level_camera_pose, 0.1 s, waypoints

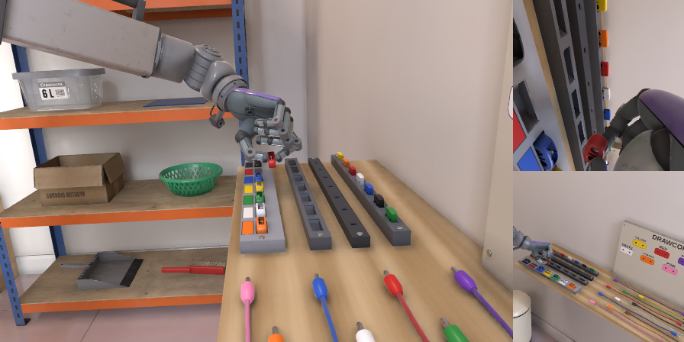R 15 160 604, 0 66 -75, 100 0 1, 0, tips 18 37 103, 19 60 104, 7 33 77, -8 30 70, -17 31 62. Base. Camera 212, -1 28 96, 100 5 0
R504540401500566425600500501000t500500500i500500500m500500500r500500500l500500500 B500500500

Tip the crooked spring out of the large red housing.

R508540391500581441600500501000t500501499i501497498r500500498l501500500 B499500500
